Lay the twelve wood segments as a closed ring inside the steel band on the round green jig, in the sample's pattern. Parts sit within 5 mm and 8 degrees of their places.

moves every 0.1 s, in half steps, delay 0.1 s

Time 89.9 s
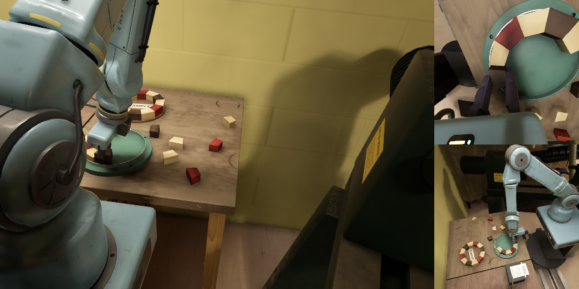C535 R441615404474596503511500599024e475488391

R497510497
R498508501
R500504500
hold
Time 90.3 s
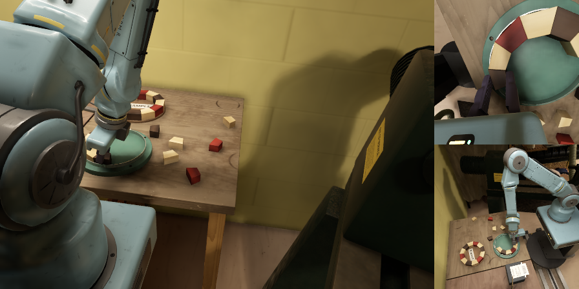C535 R440618404474596503511500599024e476490393

hold
R500500500500500500511
hold
hold
hold
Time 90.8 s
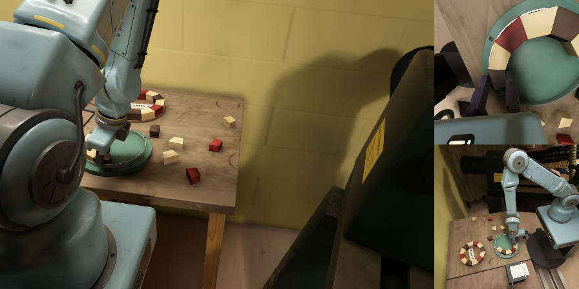C535 R440618404474596503511500599034e475490393

hold
hold
R501490502
R501480502
R506472504
